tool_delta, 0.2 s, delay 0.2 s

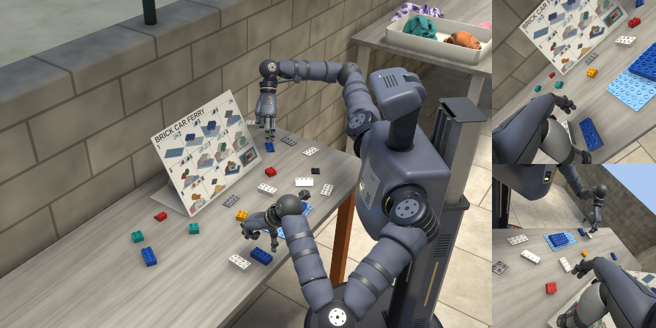R 90 1014 1663, 0 100 0, -9 0 -100, 77, tips 15 1 125, 24 93 125, 6 93 125, -10 40 66, -21 39 60. L 46 1104 1179, 0 100 0, 76 0 -66, 80, tips 15 1 124, 24 -95 125, 6 -94 125, -10 -40 66, -21 -39 59. Base. Camera 1177, 0 57 82, 100 0 0

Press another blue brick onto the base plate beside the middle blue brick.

R500500500500500500501t500500500i500500500r500500499l500500500 L502501540500500500499t500500500i500500500m500500500r500500500l500500500
